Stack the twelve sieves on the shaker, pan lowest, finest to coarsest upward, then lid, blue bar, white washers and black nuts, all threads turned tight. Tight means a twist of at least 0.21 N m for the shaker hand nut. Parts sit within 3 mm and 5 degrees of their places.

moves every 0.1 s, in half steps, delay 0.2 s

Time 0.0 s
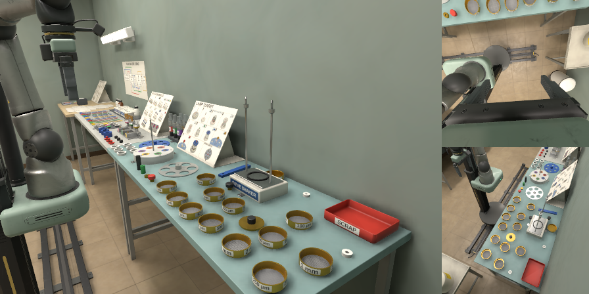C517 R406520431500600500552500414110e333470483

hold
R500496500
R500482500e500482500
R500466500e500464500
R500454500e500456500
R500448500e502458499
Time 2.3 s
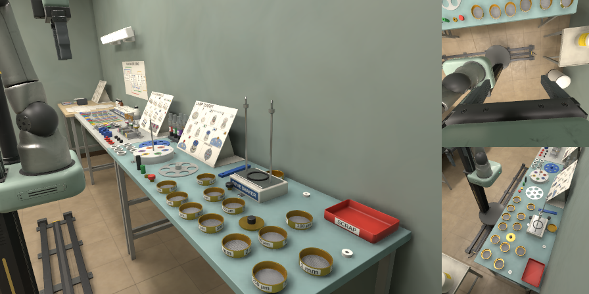C517 R411497423500600500552500415110e336448477

B501444503
B501439503
B501436503
B500435502
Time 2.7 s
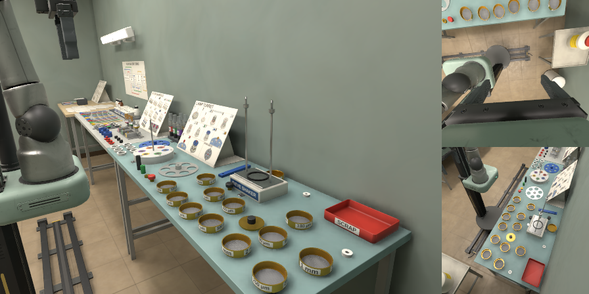C517 R423497405500600500553500415110e349448457

B500438502
B501442503
B501448503
B500456502
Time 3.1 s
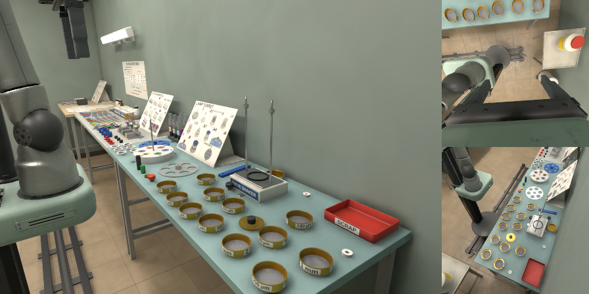C517 R438497382500600500553500415110e364448434

B500466501
B500477501
B500489500
hold
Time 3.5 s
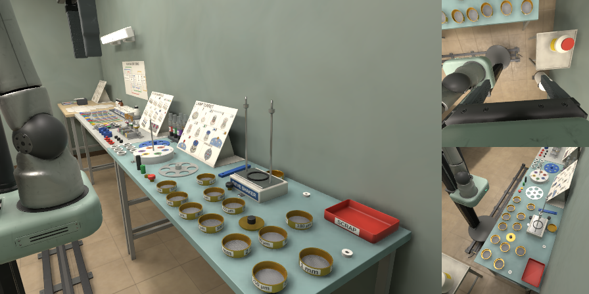C517 R447497369500600500554500416110e373448420

hold
hold
hold
hold
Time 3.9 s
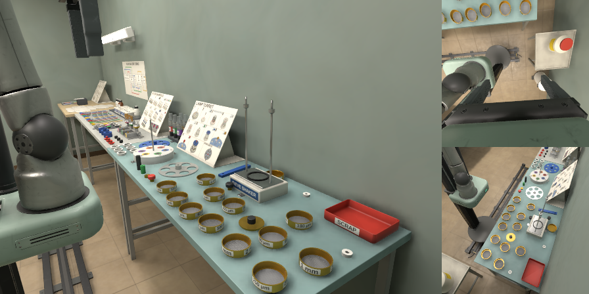C517 R447497369500600500554500416110e373448420

hold
R511504519502500499500
R525508541502500496500
R538512564503500493500
R547514577504500492500
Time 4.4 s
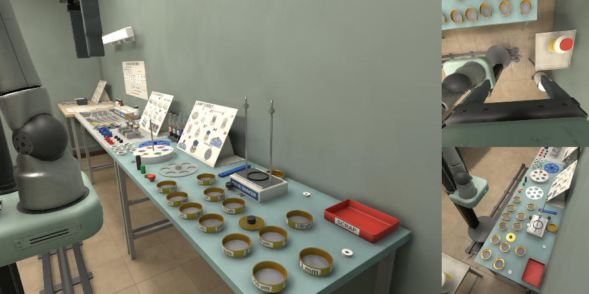C517 R449498373501600501554500416110e372448420

R552516588506500491500
R555518593506500491496
R554516591506500491500
R554516591506500491500
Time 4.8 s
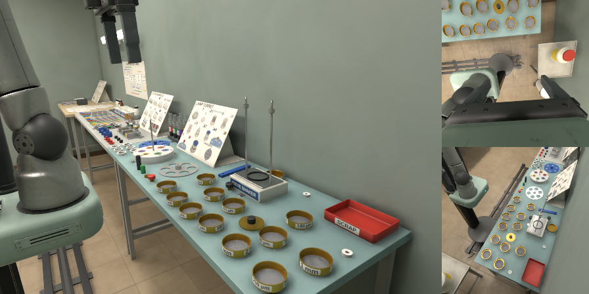C517 R459501389507600504554500416110e371448420

R554518591506500491500
R555518593506500491500
R557516592506500491500
R556516590506500491500
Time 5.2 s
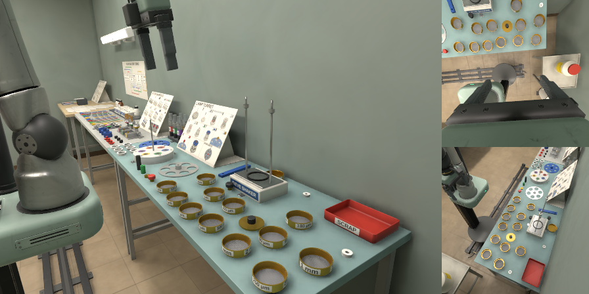C517 R472506412514599508554500416106e375448420

R554516591506500491497
R554516591506500491500
R554516591506500491500
R556516590506500491500
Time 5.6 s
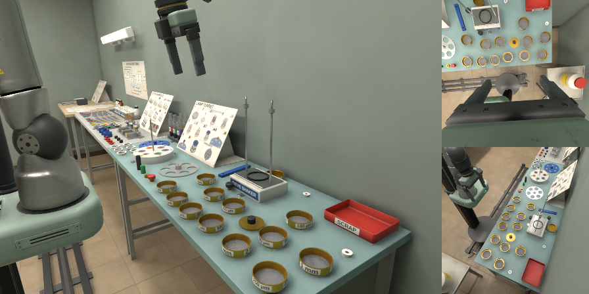C517 R484509432520597512553500415103e383447420

R556516590506500491500
R556516590506500491500
R554516591506498491500
R554516591505498489496
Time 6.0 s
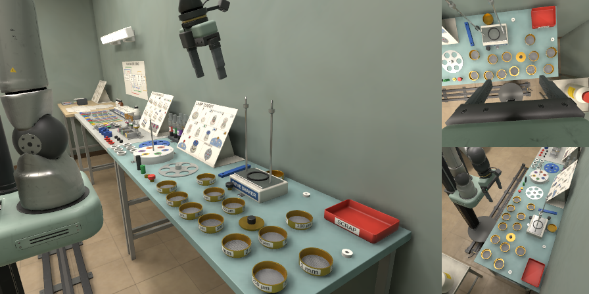C517 R496513453525595516553500415103e394447422

R557516592505500489500
R555516593506500491500
R556518590506500491500
R556516590508500490500
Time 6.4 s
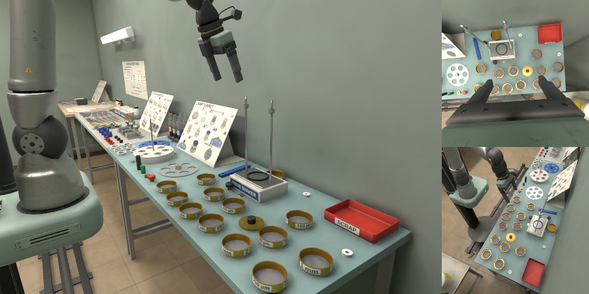C517 R508516473531593520554500416099e407449426

R556516590508500490500
R554516591505500489497
R553514590503500491500
R550514582504500492500
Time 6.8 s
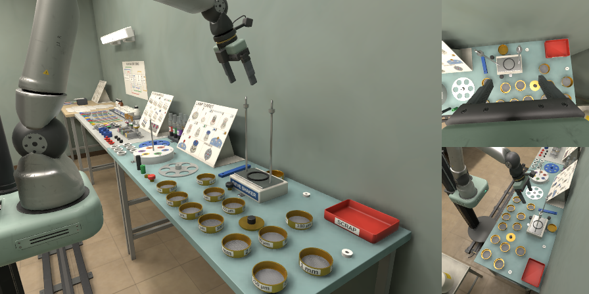C517 R519520491537590524554500416099e421453434

R540512563506500494500e546526525
R527508544504500495500
R514502522502500496500
hold
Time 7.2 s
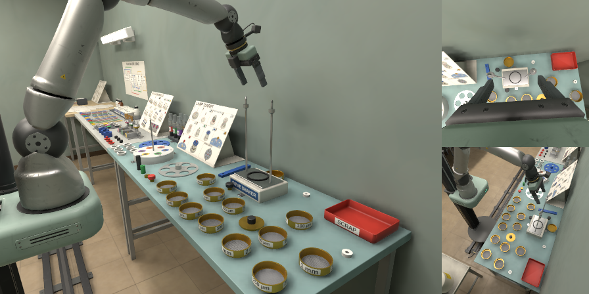C517 R529523508541587526554500416096e431459440

hold
hold
hold
R518504512
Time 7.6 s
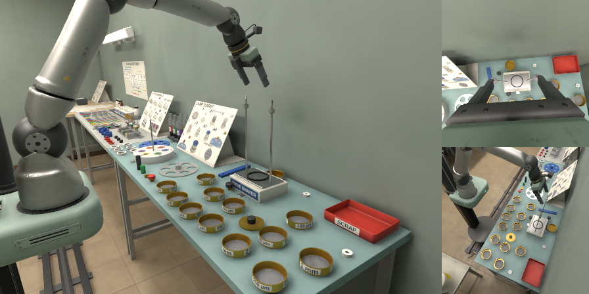C517 R529523509542587527554500416096e432460441

R539510527
R561518544
R574520554
R579530557
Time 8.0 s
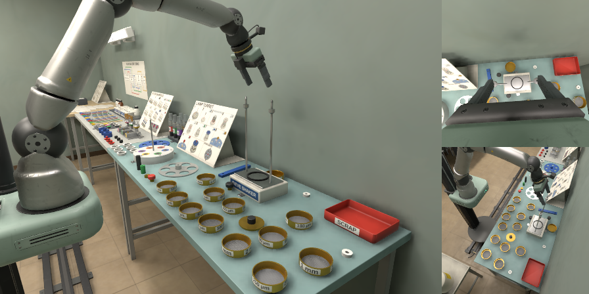C517 R535524513542587527554500416096e439465446

R578544556
R564564546
R546582536501498497500
R527596523501496497500
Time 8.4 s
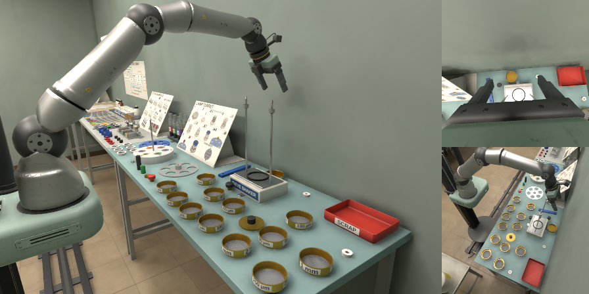C517 R552532525542587527554500416096e455485458

R512602514502496499500
R503606508502496499500
R501606504500496500500
R499608503500492500500
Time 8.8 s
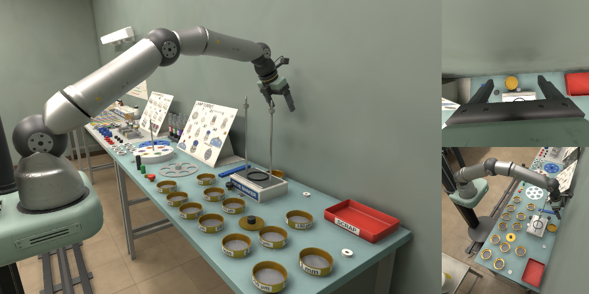C517 R557554529541587528556500417096e460493461

R498606504500490500500
R495606503500488500500
R493606504500488500500
R493600507500488500500
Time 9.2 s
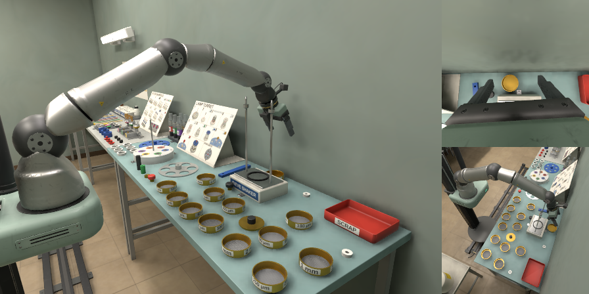C517 R556580531539587531562500422096e464501461

R491590511502488499500
R488582518502488499500
R486572522500488500500
R487558523500488500500
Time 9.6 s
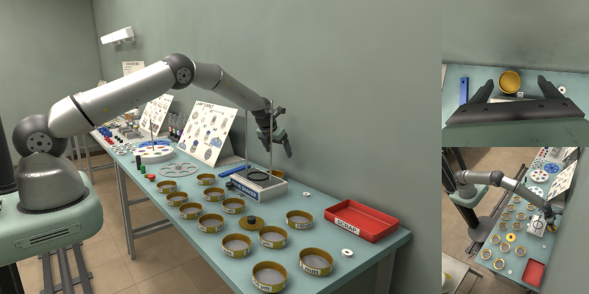C517 R554601533536586535569500428096e469511462

R489542519500490500500
R494524509
R498508504500498500500
hold
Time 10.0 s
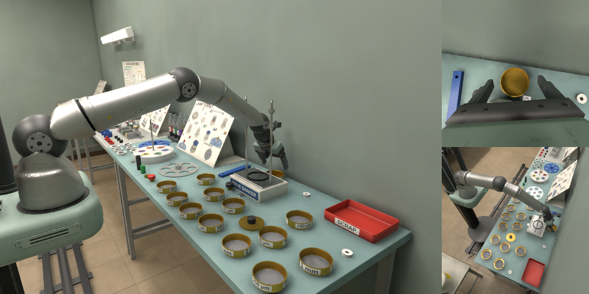C517 R552611537534587537574500432096e470518464

hold
hold
R500514500
R501528502
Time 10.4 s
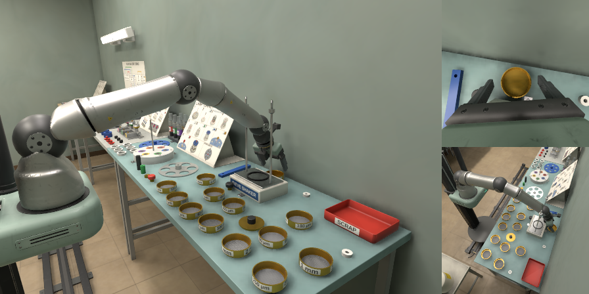C517 R552611537534587537574500433096e470519464

R501534502
R500532500500500500492
R500528500
R500526500
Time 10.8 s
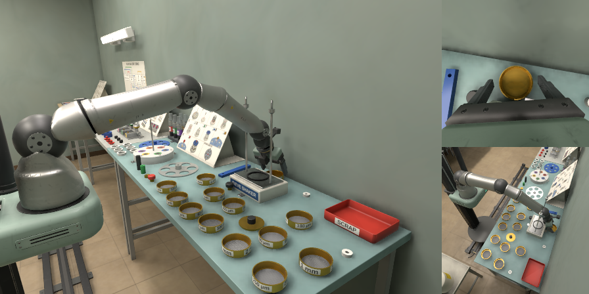C517 R552617537534587537574500433092e471523464

R500514500
hold
hold
R498500501500500500460
